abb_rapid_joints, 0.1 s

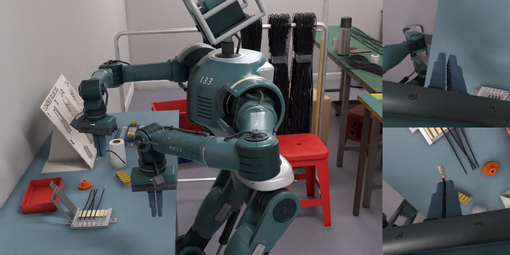R joints 86 25 -81 100 -91 101 21, 431 -71 968, -3 -4 -100, 81 -59 0, 2. L joints 103 70 -107 130 91 -84 -47, 339 266 933, -1 1 -100, 96 -30 -1, 5. Torso joints 375. Base. Camera 542 1271 1598, -27 -88 -39, -95 31 -4
T_ROB_R: MoveAbsJ [86.3,25.2,-80.7,100.0,-90.9,100.8,20.7], vmax, fine, tool0;
T_ROB_R: g_MoveTo 2.5;
T_ROB_L: MoveAbsJ [103.3,69.7,-106.8,130.4,90.8,-84.2,-47.2], vmax, fine, tool0;
T_ROB_L: g_MoveTo 4.7;
Set_torso [374.6];
Set_base [0.0,0.0,0.0];

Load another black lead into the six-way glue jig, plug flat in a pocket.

T_ROB_R: MoveAbsJ [86.5,14.1,-82.5,87.4,-93.5,98.9,7.5], vmax, fine, tool0;
T_ROB_R: g_MoveTo 0.0;
T_ROB_L: MoveAbsJ [103.3,69.7,-106.8,130.4,90.9,-84.2,-47.2], vmax, fine, tool0;
T_ROB_L: g_MoveTo 7.3;
Set_base [0.0,-0.3,0.0];
